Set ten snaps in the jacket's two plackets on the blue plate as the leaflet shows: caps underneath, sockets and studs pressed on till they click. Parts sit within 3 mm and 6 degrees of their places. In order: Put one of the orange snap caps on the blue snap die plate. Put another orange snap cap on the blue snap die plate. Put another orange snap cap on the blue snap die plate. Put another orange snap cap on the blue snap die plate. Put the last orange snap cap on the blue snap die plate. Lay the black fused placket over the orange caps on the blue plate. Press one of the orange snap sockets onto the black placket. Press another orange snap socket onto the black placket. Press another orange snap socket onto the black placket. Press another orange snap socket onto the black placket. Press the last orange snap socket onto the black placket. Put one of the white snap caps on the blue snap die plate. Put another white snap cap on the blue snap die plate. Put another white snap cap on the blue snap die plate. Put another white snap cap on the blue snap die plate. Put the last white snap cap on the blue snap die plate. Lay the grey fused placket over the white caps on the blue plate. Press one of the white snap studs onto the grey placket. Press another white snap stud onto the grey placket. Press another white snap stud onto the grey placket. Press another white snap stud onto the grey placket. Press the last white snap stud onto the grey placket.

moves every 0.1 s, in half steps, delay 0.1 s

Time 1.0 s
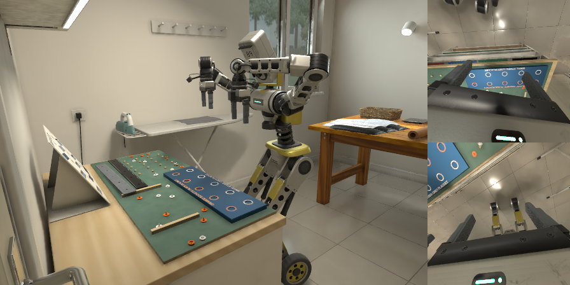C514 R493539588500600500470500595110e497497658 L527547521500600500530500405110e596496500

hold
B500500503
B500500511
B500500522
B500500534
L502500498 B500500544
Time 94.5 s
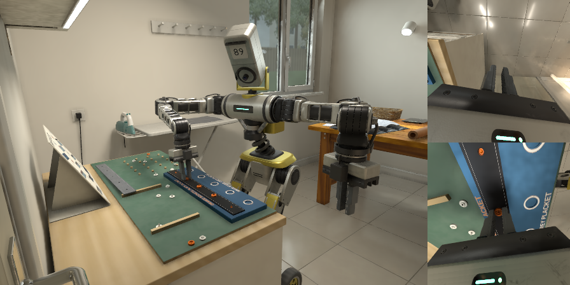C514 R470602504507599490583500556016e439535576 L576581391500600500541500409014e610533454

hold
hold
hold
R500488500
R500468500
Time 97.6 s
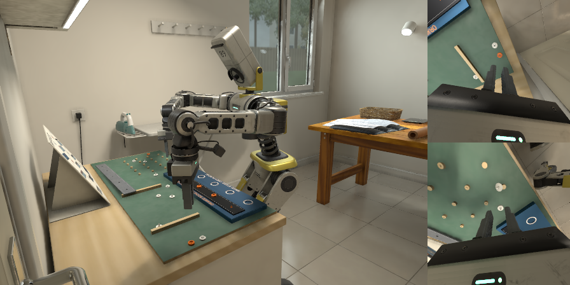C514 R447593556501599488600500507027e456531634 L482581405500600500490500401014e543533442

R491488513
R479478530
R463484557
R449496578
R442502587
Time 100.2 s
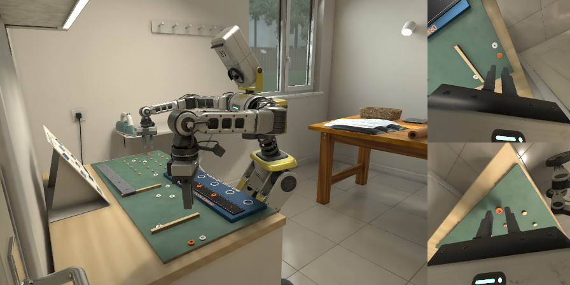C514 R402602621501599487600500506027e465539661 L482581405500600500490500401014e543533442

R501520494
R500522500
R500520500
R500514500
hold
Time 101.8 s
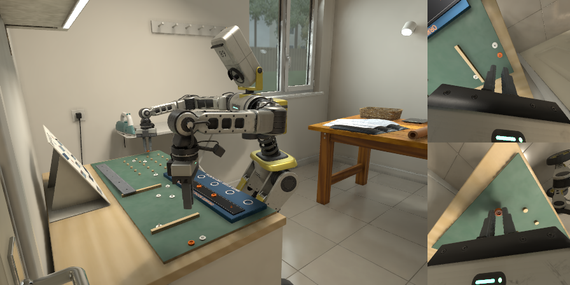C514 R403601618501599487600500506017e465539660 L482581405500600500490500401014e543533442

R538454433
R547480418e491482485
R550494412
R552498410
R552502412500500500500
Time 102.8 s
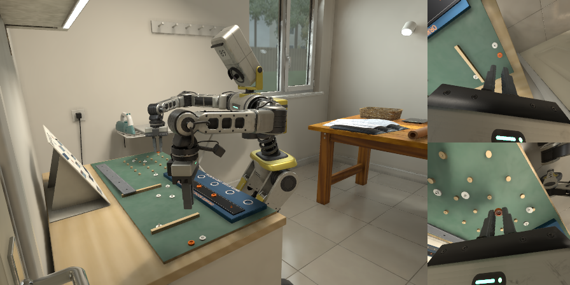C514 R428593574501599488600500506016e459533647 L482581405500600500490500401014e543533442

R552498412e486492435
R552500412500498500500
R550500410
R550500410
R552500412
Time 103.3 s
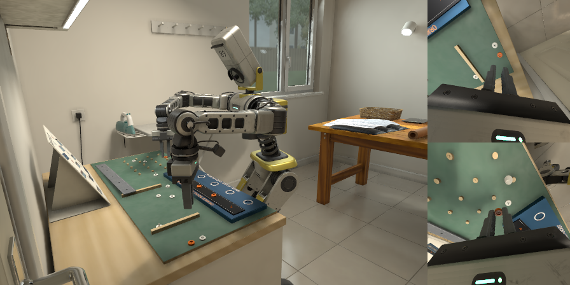C514 R442593550501599488600500507016e456531629 L482581405500600500490500401014e543533442

R550502414
R545508422
R538518435
R524524460
R510524481
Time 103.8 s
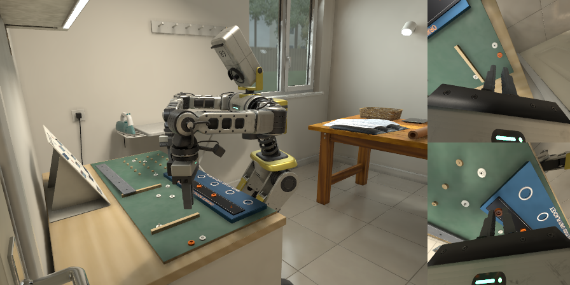C514 R454596530501599488600500507016e457533609 L482581405500600500490500401014e543533442

R503516494498500500500
R502506498
hold
hold
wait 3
R501504486
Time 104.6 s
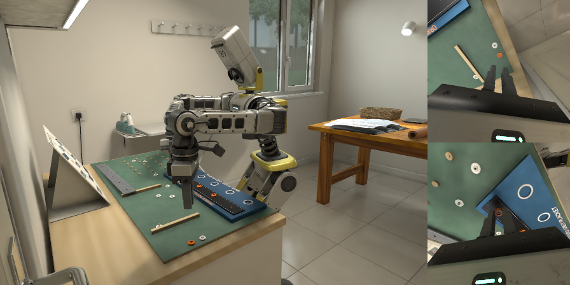C514 R455598529501599488600500507016e457534607 L482581405500600500490500401014e543533442

R504506472
R504510478
R501512492
R500514500
R500514500
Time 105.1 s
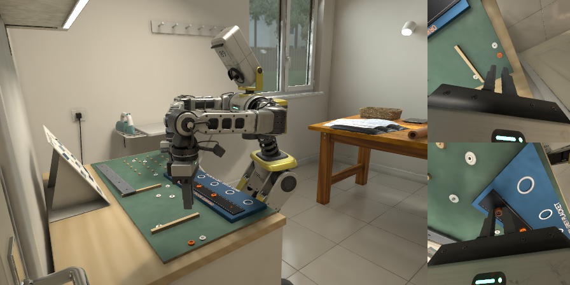C514 R455600525501599488600500507016e458536603 L482581405500600500490500401014e543533442

R500516500
R500516500
R500516500
R500520500
hold
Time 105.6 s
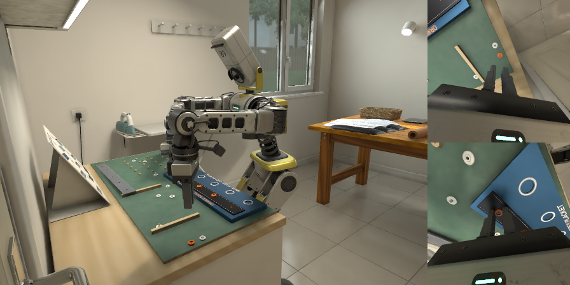C514 R455602525501599487600500507016e458537603 L482581405500600500490500401014e543533442

hold
R500508500
R500500502
hold
hold
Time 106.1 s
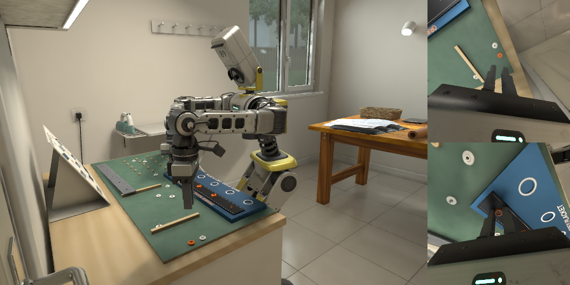C514 R456602525501599487600500507016e458537603 L482581405500600500490500401014e543534442

R500500500
hold
R500500500500500500510 L498502500500500500513
L496512500500500498500
L492528497499500494500
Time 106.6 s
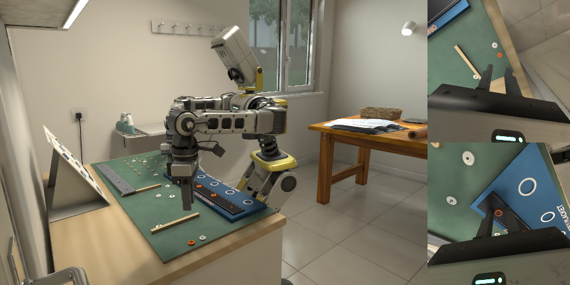C514 R456602525501599488600500507026e458537603 L482581405500600500490500401027e543533442

L492548497499500492500
L496564498499500490500
L500568500499500490500
R500496500 L500560500499500490500
R500478500 L500544500499500492500
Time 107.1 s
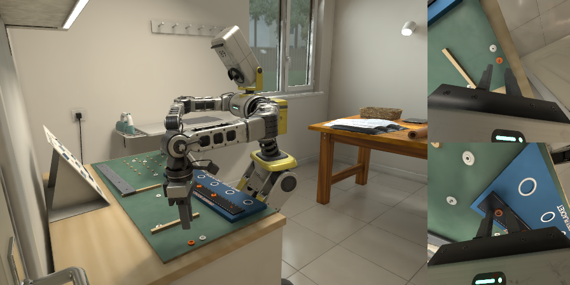C514 R456602525501599487600500507026e458537603 L481596404509600500490500401027e537537443

R498454504502500500500 L500528500499500494500
R487432517 L500514500
R475424536504500500500
R459444557
R448472574504500500500
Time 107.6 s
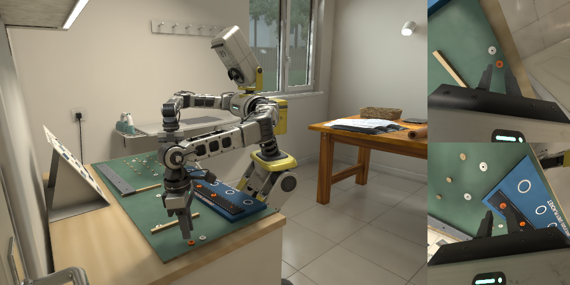C514 R452588530500599489600500507026e458530607 L481601404513599499490500401027e534540444

R441492583504500500500
R441498583504500500500
R439500583504500498500
R439502583506500499500
R439502583e504494552
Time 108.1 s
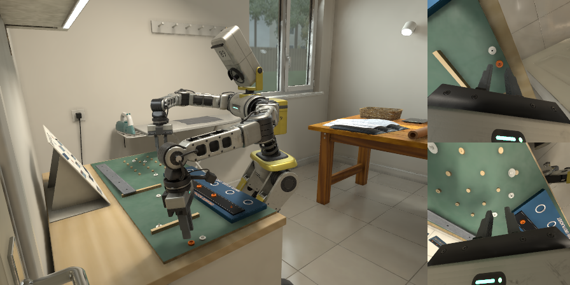C514 R435585552501600492600500507026e456529624 L481601404512599499490500401027e534539444

R441500583504500500500e506492551
R441498583504500502500e506502549
R441500583506500501500e505508539
R439502583e505502533
R439500583504500500500
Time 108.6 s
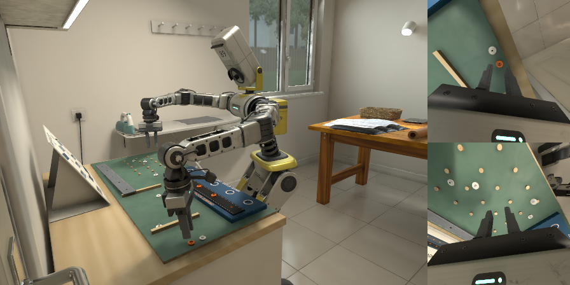C514 R419586574501600496600500507026e457529637 L481601404512599499490500401027e534540444

R439500583504500502500
R441502581504500500500
R452512568504500500500
R466520549
R482516527
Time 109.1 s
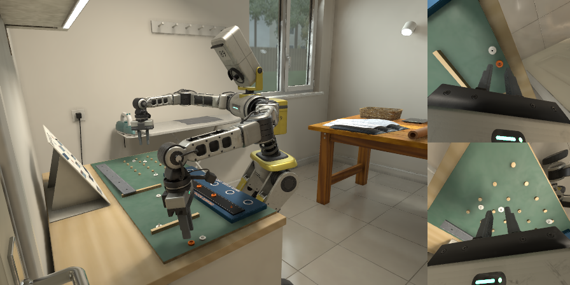C514 R404587595500600499600500507026e458530643 L481601404512599499490500401027e534539444

hold
hold
hold
hold
L506516499
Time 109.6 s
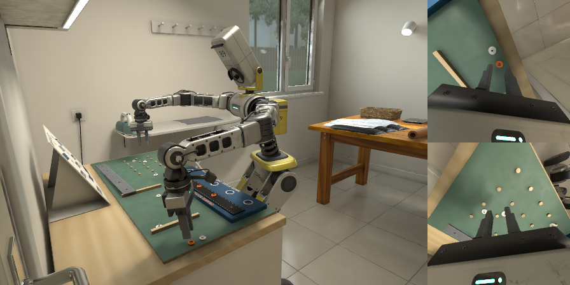C514 R403589597500600500600500507026e458531643 L481601404512599499490500401027e534539444

L510532497
L510534497
L502524500
L500512500
hold
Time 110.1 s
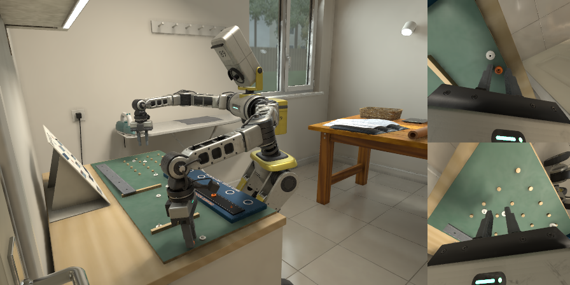C514 R403588597500600500600500507026e458531643 L482608404512599499490500401027e535542444

hold
L500500502500500500473
hold
hold
hold
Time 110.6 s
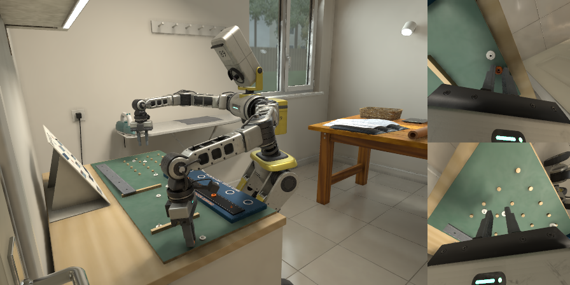C514 R403588597500600500600500507026e458531643 L482608404512599499490500401016e535542444

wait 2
L500478498
L502454502
L514436521
Re500502500 L527436540e561472487
R500500500 L541454560
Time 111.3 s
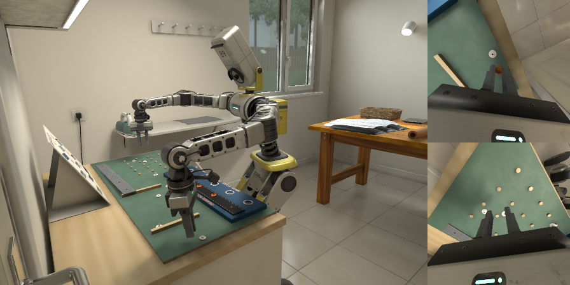C514 R403589597500600500600500507026e458531643 L483600406512599499490500401016e538539443

L550480575
L555494581
L555498585
L555500585
L555504583
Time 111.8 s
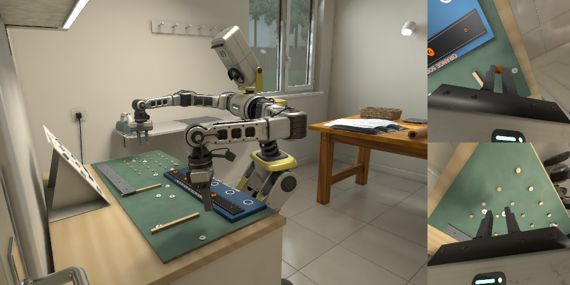C514 R403589597500600500600500507026e458532643 L496593425512599498490499401016e560538441

L550510573
L541518562
L525524540
L512526521
L505518506
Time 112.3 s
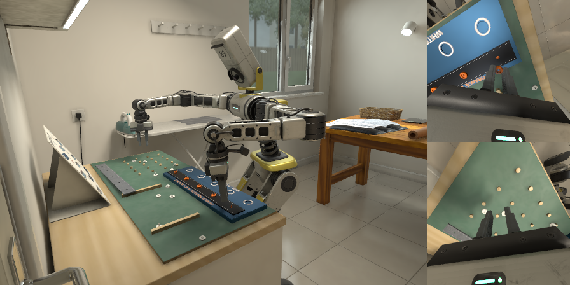C514 R403589597500600500600500507026e458532643 L507596442512599498490500401016e572539443

hold
L500500500
hold
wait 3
L516502499
L530506497
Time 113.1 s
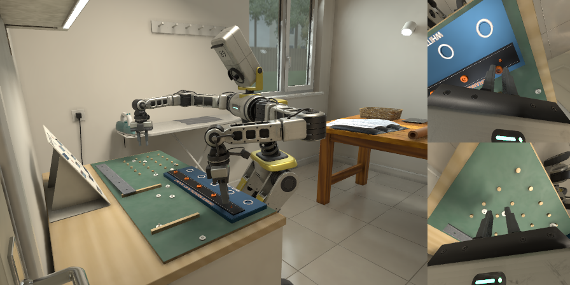C514 R403589597500600500600500507026e458531643 L508598443512599499490500401016e573539443

L524510498
L508514499
L500514500
L500514500
L500514500
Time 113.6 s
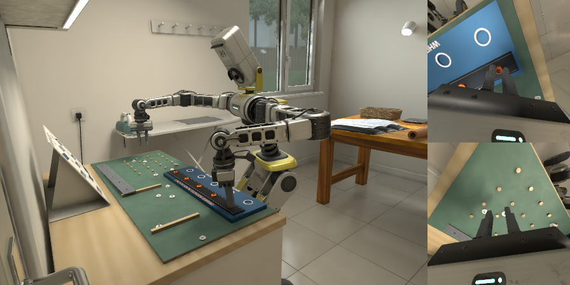C514 R403589597500600500600500507026e458532643 L512601443512599499490500401016e577539445

L500516500
L500516500
L500518500
L502518500
L502516500
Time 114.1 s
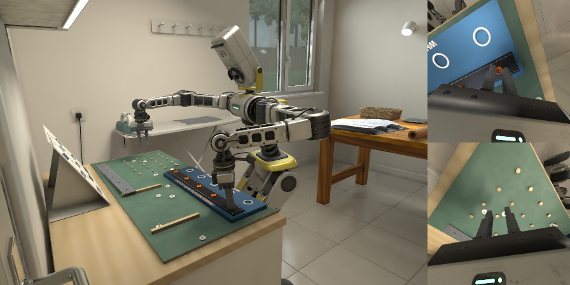C514 R403589597500600499600500507026e458531643 L512603442512599498490500400016e576539444

L502508500
L502500500
L500500500
L500500500
hold
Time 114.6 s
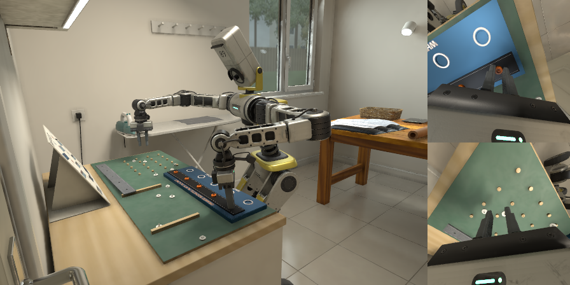C514 R403589597500600500600500507026e458532643 L512602442512599499490500401016e577539444

hold
L500500500500500500511
hold
hold
hold
L500488500
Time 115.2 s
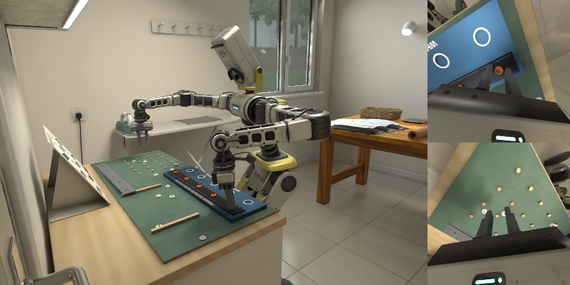C514 R403589597500600500600500507026e458531643 L512602442512599499490500401027e577539444

L500466500
L490454519500502502500
L474458550
L461472575500502502500
L455488584502504502500
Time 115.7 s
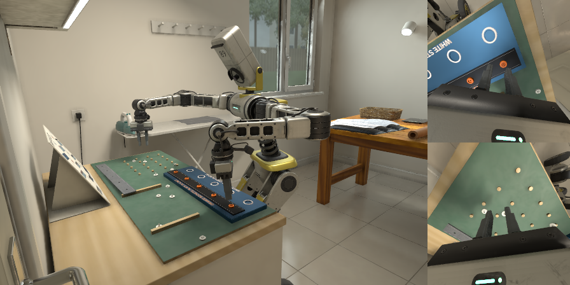C514 R403588597500600500600500507026e458531643 L509594447511599499489500401027e575539444

L454498588502504502500
L452502590500504502500
Re502500500 L452502590500504502500e420490495
L454500590502504502500
L454498590502502504500
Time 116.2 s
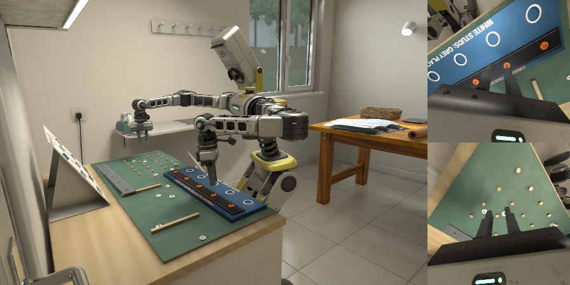C514 R403589597500600500600500507026e458531643 L497593471510600498486500401027e557537441

L454500590502502502500
L454500590502504502500
L452500590502504502500
L452500590502504504500
L454500588e408488542
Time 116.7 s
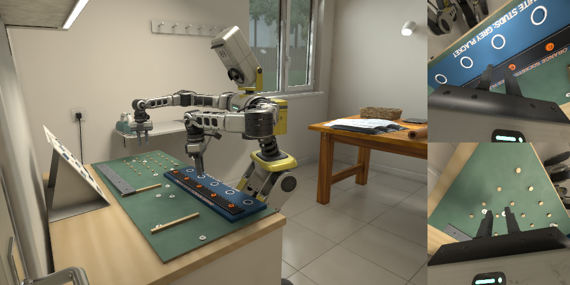C514 R403589597500600500600500507026e458531643 L484593495508600499483500402027e531535445

L454500588502504502500e409490550
L452500588502504504500e415496555
L452500590e418500561
L452500590502502502500e424500566
L454500590502504502500e430500572
